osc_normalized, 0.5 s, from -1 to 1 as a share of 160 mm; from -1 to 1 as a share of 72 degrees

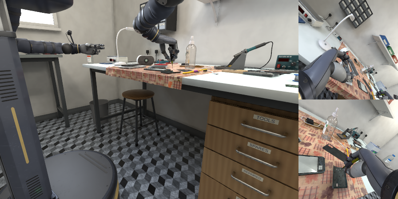R 488 -313 831, 32 -12 -94, 74 -59 33, 4, tips 15 37 124, 24 59 126, 6 54 125, -10 40 63, -22 39 56. L 471 230 904, 29 -96 0, -96 -29 0, 35, tips 15 -22 124, 24 -72 125, 6 -72 125, -10 -40 66, -22 -39 59. Base. Camera -222 -693 856, 77 56 -29, 59 -81 0

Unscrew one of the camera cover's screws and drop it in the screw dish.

[-0.039, -0.071, -0.090, 0.006, -0.010, -0.118, 1.00, 0.001, 0.018, -0.001, -0.007, -0.019, -0.005, -0.001, -0.008, -0.001, 0.001, 0.008, -0.015, -0.002, 0.006, -0.006, 0.000, 0.000, 0.000, 0.000, 0.000, 0.000, 0.28, 0.000, 0.000, 0.000, 0.000, 0.000, 0.000, 0.000, 0.000, 0.000, 0.000, 0.000, 0.000, 0.000, 0.000, 0.000, 0.000, 0.000, 0.000]
